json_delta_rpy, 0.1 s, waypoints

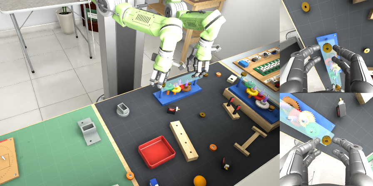R 409 -78 102, -5 -3 -100, 56 -83 0, 31, tips 19 -23 147, 18 24 146, -18 24 147, -18 -24 147. L 419 125 99, -1 -5 -100, 97 -25 0, 32, tips 19 24 147, 18 -24 147, -18 -23 146, -18 24 146. Base. Camera 952 -526 688, -61 39 -69, 50 87 6

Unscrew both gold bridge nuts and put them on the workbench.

{"right": {"position": {"x": -2.2, "y": 8.2, "z": 0.0}, "rotation": {"roll": 0.0, "pitch": -0.5, "yaw": -27.9}, "grip": 0.18, "thumb": {"thumb_x": 0.0, "thumb_y": 4.4, "thumb_z": 0.0}, "index": {"index_x": 0.0, "index_y": -3.5, "index_z": 0.0}, "middle": {"middle_x": 0.0, "middle_y": -5.0, "middle_z": 0.0}, "ring": {"ring_x": 0.0, "ring_y": 5.0, "ring_z": 0.0}}, "left": {"position": {"x": -6.9, "y": 4.0, "z": 0.0}, "rotation": {"roll": 0.2, "pitch": -0.1, "yaw": -27.5}, "grip": 0.11, "thumb": {"thumb_x": 0.0, "thumb_y": -4.4, "thumb_z": 0.0}, "index": {"index_x": 0.0, "index_y": 5.9, "index_z": 0.0}, "middle": {"middle_x": 0.0, "middle_y": 3.5, "middle_z": 0.0}, "ring": {"ring_x": 0.0, "ring_y": -5.0, "ring_z": 0.0}}, "base": {"forward": 0.2, "left": 0.5, "turn_left": 0.0}}
